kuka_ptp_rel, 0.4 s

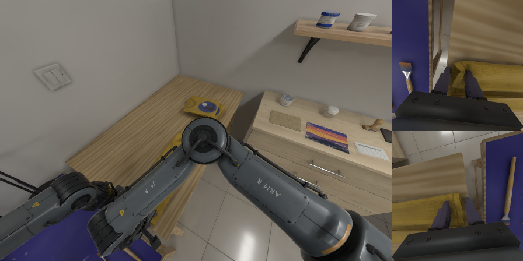R joints 100 -13 -114 93 -69 3 164, 379 93 18, 12 -7 -99, -51 85 -12, 36. L joints 96 35 -113 102 -63 3 7, 482 154 19, 2 -13 -99, 52 -85 12, 36. Torso joints 318. Base. Head -30 50. Camera 227 -39 667, 56 -32 -77, -50 -87 0

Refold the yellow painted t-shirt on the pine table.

R: PTP_REL {A1 -0.43, A2 -0.03, A3 -0.40, A4 -0.37, A5 0.27, A6 -0.30, A7 -0.29}
L: PTP_REL {A1 -0.41, A2 -0.14, A3 -0.13, A4 -0.32, A5 0.30, A6 -0.26, A7 -0.21}
